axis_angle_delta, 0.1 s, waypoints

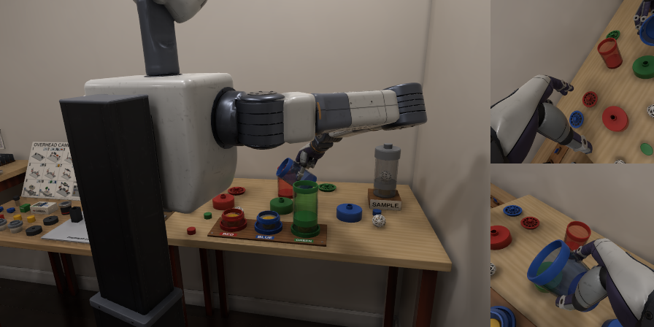R 579 -103 976, -19 33 -92, 88 47 -1, 75, tips 15 3 125, 23 95 127, 6 92 125, -10 42 56, -22 42 51. L 507 222 1093, 3 -1 -100, -97 26 -3, 96, tips 15 10 124, 24 -103 125, 6 -104 125, -10 -40 66, -21 -39 59. Base. Camera -520 -517 1391, 83 47 -30, 48 -87 -5

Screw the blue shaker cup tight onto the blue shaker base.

right position: -2.2 0.5 0.2; rotation: 0.52 0.38 0.76 20.1; gripper: 6.1; thumb: 0.1 3.1 -0.3; index: -0.1 -0.7 0.1; middle: 0.0 -1.6 -0.1; ring: 0.1 -0.1 0.1; little: 0.1 -0.1 0.1
left position: 0.0 -0.1 0.0; thumb: 0.0 0.1 0.0; index: 0.0 -0.1 0.0; middle: 0.0 0.0 0.0; ring: 0.0 0.0 -0.1; little: 0.0 0.0 0.0
base: 0.0 0.0 0.0
